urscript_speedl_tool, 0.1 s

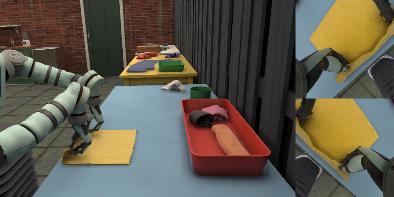R -272 393 728, -65 76 3, 76 65 -3, 0, tips 13 31 106, 20 41 105, 3 40 106. L -265 392 897, -65 76 4, -76 -65 4, 0, tips 12 -35 106, 18 -48 105, 4 -46 106. Base. Camera 425, -1 29 96, 100 4 0

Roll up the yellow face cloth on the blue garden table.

speedl(in_tool([0.004, 0.025, -0.004, 0.46, -0.01, 0.01]), a=5) # right
rq_move(255) # right
set_thumb([0.000, 0.000, 0.000]) # right
set_index([0.000, 0.000, 0.000]) # right
set_middle([0.000, 0.000, 0.000]) # right
speedl(in_tool([-0.001, -0.034, -0.008, -0.43, -0.05, -0.04]), a=5) # left
rq_move(255) # left
set_thumb([0.000, 0.000, 0.000]) # left
set_index([0.000, 0.000, 0.000]) # left
set_middle([0.000, 0.000, 0.000]) # left
set_base([0.000, 0.000, 0.00])
